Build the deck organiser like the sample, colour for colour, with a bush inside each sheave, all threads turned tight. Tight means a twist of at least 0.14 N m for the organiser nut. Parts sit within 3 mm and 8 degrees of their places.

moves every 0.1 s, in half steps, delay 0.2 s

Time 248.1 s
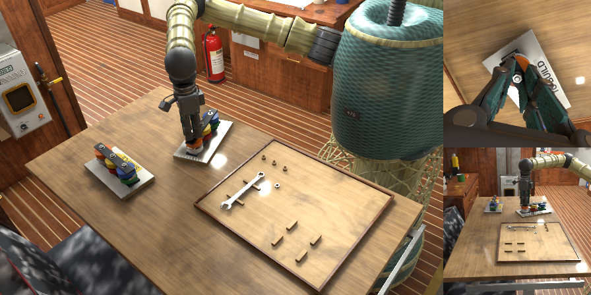C540 R466679480500600500449500586018e461627600

R502498500500398500500e494520497
R502498500500428500500
R500502500500470500500
hold
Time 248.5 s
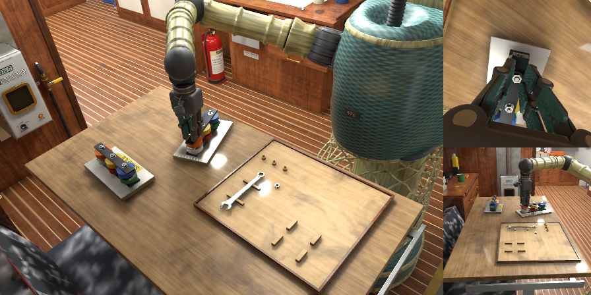C540 R466679480500600500404500529018e460631600

hold
R500498500500528500482
R500498500500558500500
R502498498500580500500e502490496
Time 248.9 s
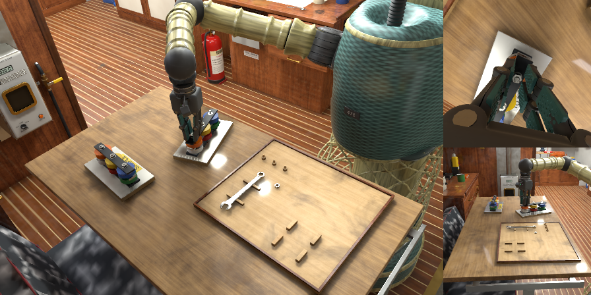C540 R466679480500600500403500525017e460630600

R502498498500594502500
R502496498500600502500e506482503
R502496498500602500500
R502496498500602500500e504486498
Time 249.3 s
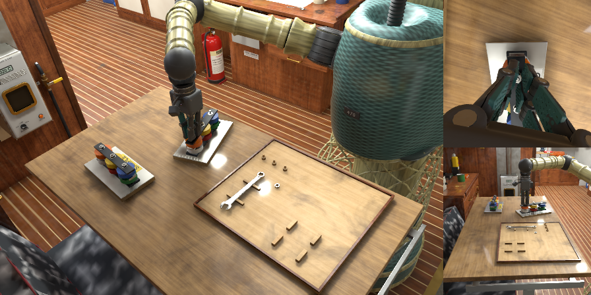C540 R465679480500600500436500577008e461627600

R502496498500602500500
R502496498500602500500
R502496498500602502500e506482499
R502496498500602502500
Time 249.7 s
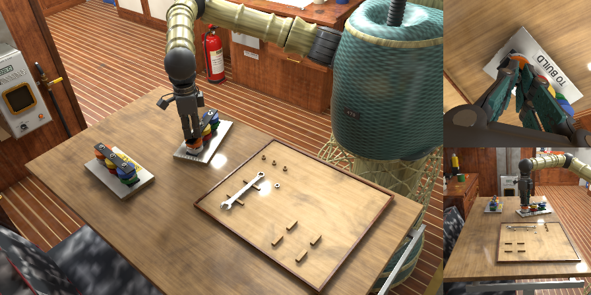C540 R465679480500600500508500600008e463623600

R502496498500602500500e506482499
R502496498500602502500
R500496498500602502500e508480499
R500496498500602502500
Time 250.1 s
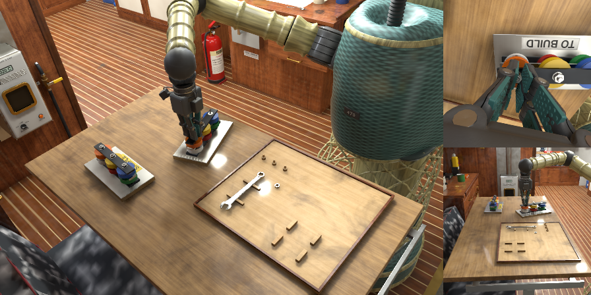C540 R466679481500600500575500566008e464619600

R500496498500602502500e508480499
R500496498500602502500
R500496498500602502500e508476499
R500496498500604502500
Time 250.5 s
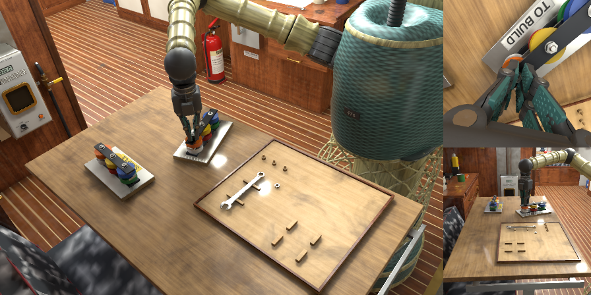C540 R466680480500600500600500495008e466615600

R500496498500606502500e510474497
R500496498500608502500
R500496498500608502500e512474497
R500496498500606502500
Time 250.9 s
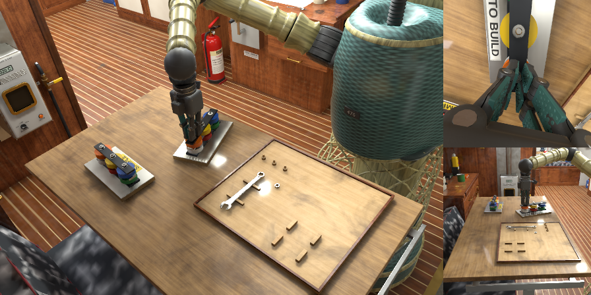C540 R466680480500600500567500426008e468609600

R500496498500606502500e515470495
R500496498500606502500
R500496500500608502500e517468496
R500496500500608502500
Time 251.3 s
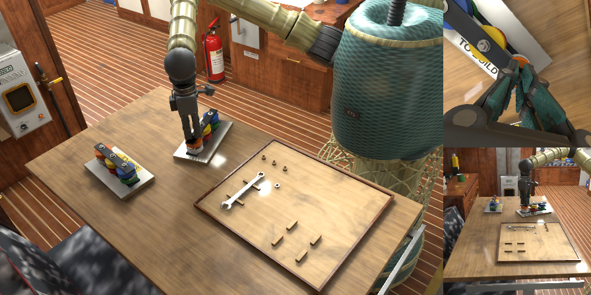C540 R466680480500600500493500400008e471603599

R500496500500606502500e521464492
R500496500500606502500e521464492
R500496500500600502500
R500496500500562502500e515476493
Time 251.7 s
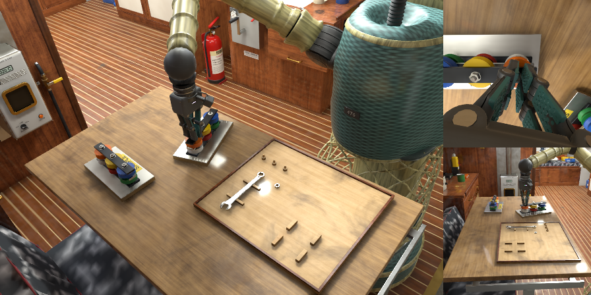C540 R466680480501600500423500436008e475596597

R500496500500522502500
hold
hold
R502496500502478500510
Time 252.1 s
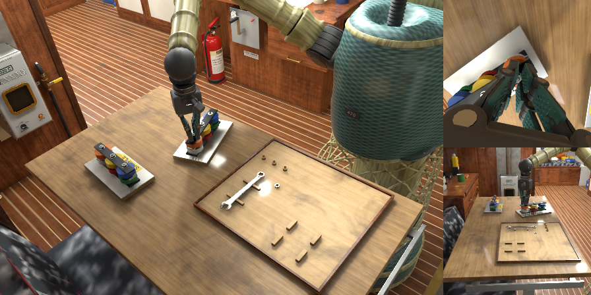C540 R466680480500600500405500469008e477593596

R502496500502452500500e490516503
R500496500500424500500
R500500500500402500500e481536510
R500502498500394500500
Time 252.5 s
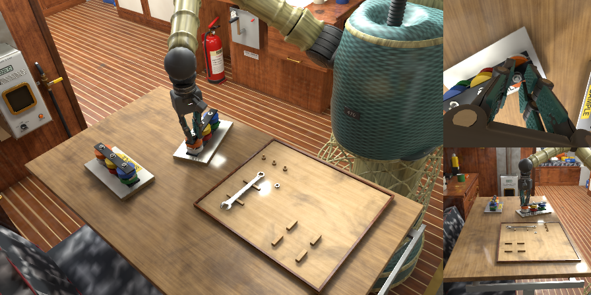C540 R466679480500600500415500447018e475596597

R502502498500392500500e479536506
R502500500500392500500
R500500500502392500500e483532504
R500500500502394500500
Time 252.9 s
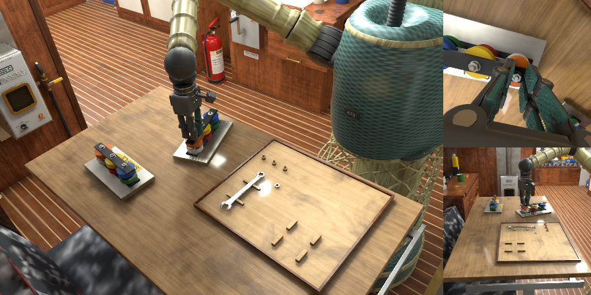C540 R466679480500600500479499402018e471603599

R500500500500396498500e485532505
R502498500500396498500
R500500500500396500500e486530499
R500500498500398500500
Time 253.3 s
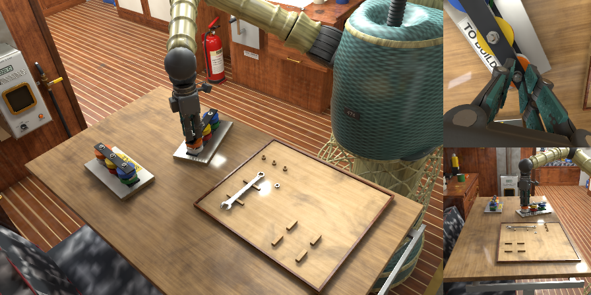C540 R466679480500600500554500416018e468609600

R502500500500398500500e490526501
R502498500500396500500
R502500498500396500500e490524499
R500500498500398500500
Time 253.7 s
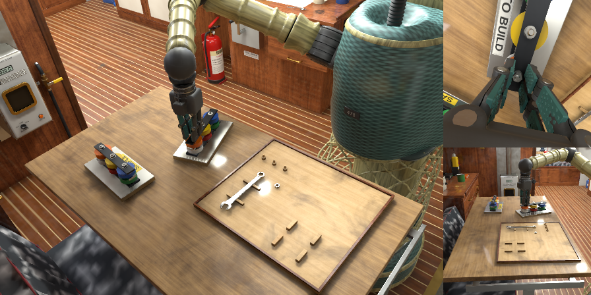C540 R466679480500600500598500478018e466615600

R500502500502398500500e490522499
R500498500500398500500
R500500500500398500500e492522499
R502500500500398500500
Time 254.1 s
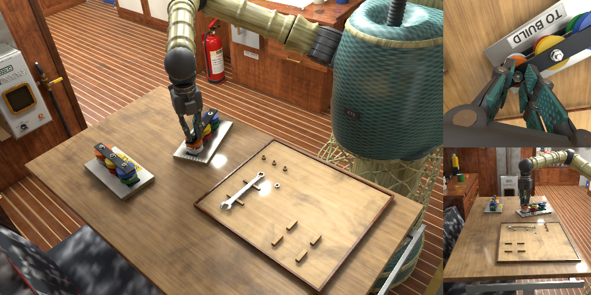C540 R466679480500600500585500553018e464619600

R502500498500396498500e492520497
R500500498502396500500
R500500500500398500500e494520499
R502500500500398500500
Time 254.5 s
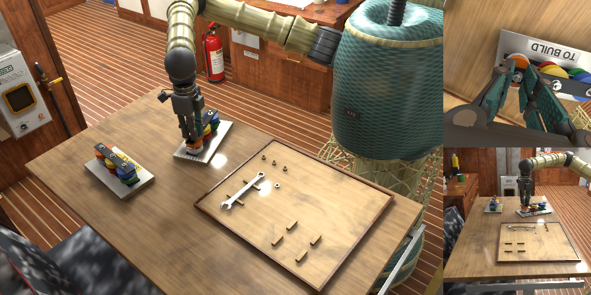C540 R466679480500600500523500597018e462623600

R500500500500396500500e494520499
R502500498500396500500
R502500498500398498500e494518497
R500498500502398500500
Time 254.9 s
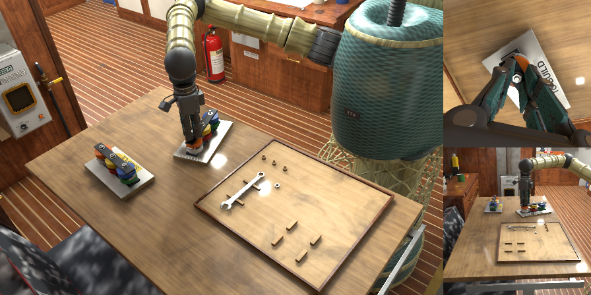C540 R465679480500600500449500586018e461627600

R500500500500398500500e494518499
R502498500500428500500
R500500500500470500500
hold
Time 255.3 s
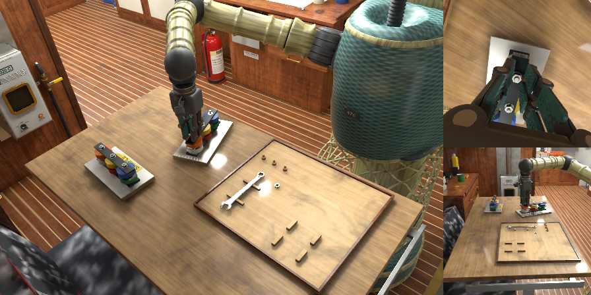C540 R466679480500600500404500528018e460630600

hold
R502500500500528500482
R502500500500558500500e502494500
R502498500500580500500
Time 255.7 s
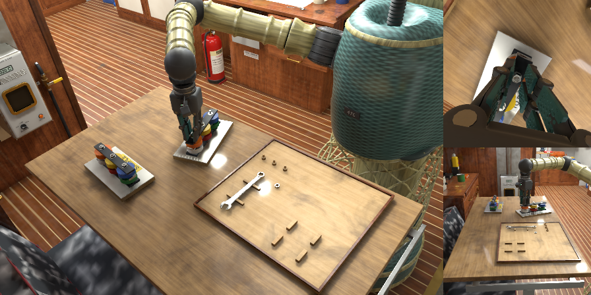C540 R465679480500600500403500525018e460630600

R500498498500594500500e504488500
R500498498500602502500
R500498498500602502500e504486500
R502498498500602500500
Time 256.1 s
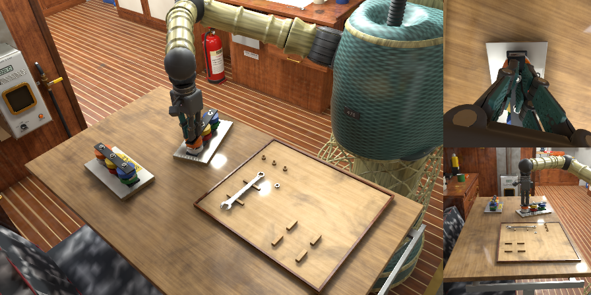C540 R466679480500600500436500577008e461627600

R502498498500602500500
R502498498500602502500e506482501
R502498498500602502500
R502498498500602500500e506484501
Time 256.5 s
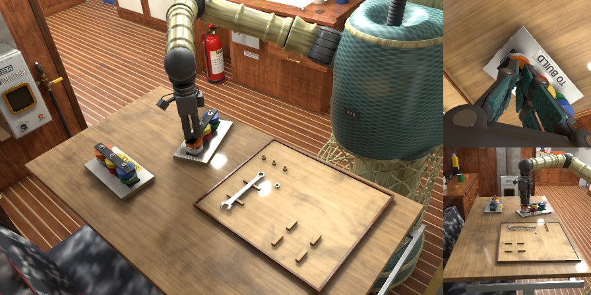C540 R466680480500600500508500600008e462624600

R502498498500602502500
R502498498500602502500e506482501
R502498498500602500500
R502498498500602500500e508480499
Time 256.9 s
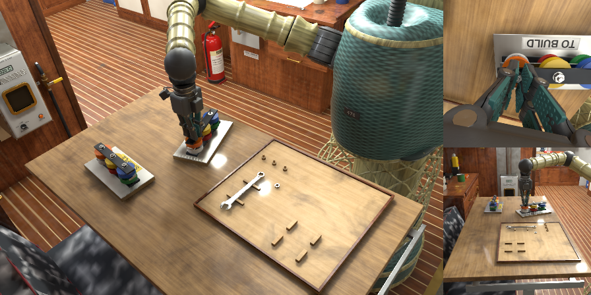C540 R466680480500600500575500566008e464620600

R502498498500602502500
R502498498500602502500e508480499
R502498498500602500500
R502498498500602500500e508478499
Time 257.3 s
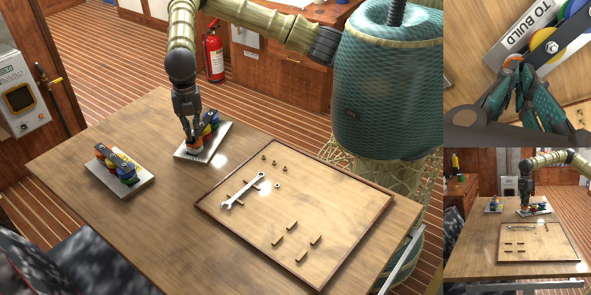C540 R466680480500600500600500495008e466615600

R502498498500602502500
R502498498500604502500e510476499
R502498498500606502500
R502498498498608500500e512474497
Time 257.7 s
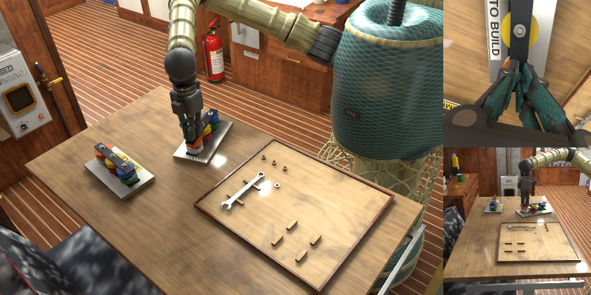C540 R466680480500600500569500427008e468610600

R502498498498608500500
R502498498500606502500e514472497
R502498498500606502500
R502498498500606500500e517470496
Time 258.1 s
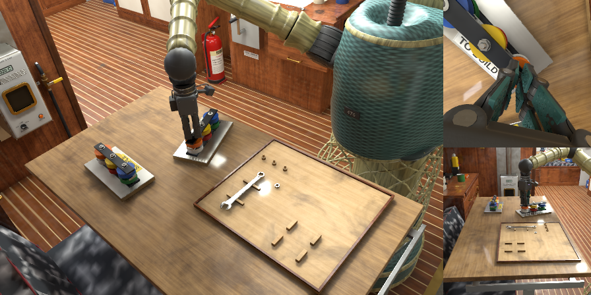C540 R466680480500600500495500400008e471603599

R502498498500606502500e517470494
R502498498500608502500
R502498498500602502500e521464492
R502496498500566500500
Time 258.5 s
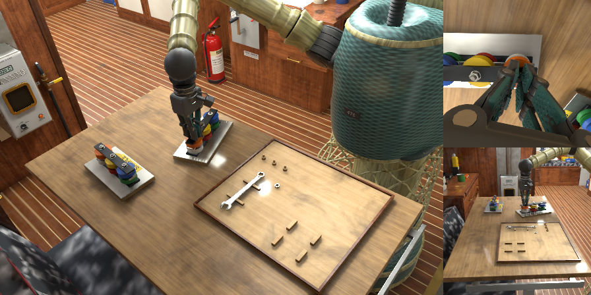C540 R466680480500600500425500434008e475596597

R502496498500526500500
hold
hold
R502496498498476500510
